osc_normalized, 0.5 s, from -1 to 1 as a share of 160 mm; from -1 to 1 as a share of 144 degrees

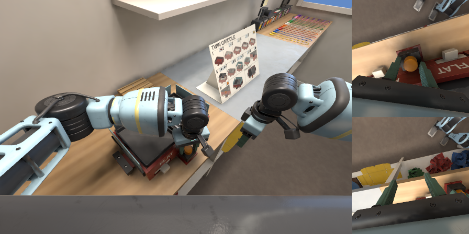R 404 -249 116, 1 0 -100, -71 71 0, 66. L 386 -47 59, 0 1 -100, -27 96 1, 44. Base. Head 0 50. Camera 136 0 549, 64 0 -77, 0 -100 0

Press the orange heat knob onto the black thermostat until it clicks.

[0.000, 0.000, 0.000, 0.000, 0.000, 0.000, -0.21, 0.001, 0.013, 0.239, 0.000, 0.000, 0.000, 0.20, 0.000, 0.000, 0.000, 0.000, 0.000]
